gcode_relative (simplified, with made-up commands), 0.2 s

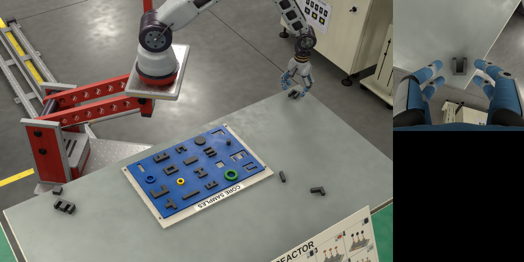R 839 87 43, -1 0 -100, -91 42 1, 60, tips 19 -38 147, 18 38 146, -18 38 146, -18 -38 147. Base. Camera 644 -1684 1443, -9 72 -69, 99 13 1

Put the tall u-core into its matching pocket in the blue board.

G91 G1 X-1.7 Y1.2 Z-15.0 A0.0 B0.0 C-1.0 S48.1
M100 (thumb) 0.0 6.5 0.1
M100 (index) 0.0 -6.5 -0.1
M100 (middle) 0.0 -6.9 0.1
M100 (ring) 0.0 7.7 0.0
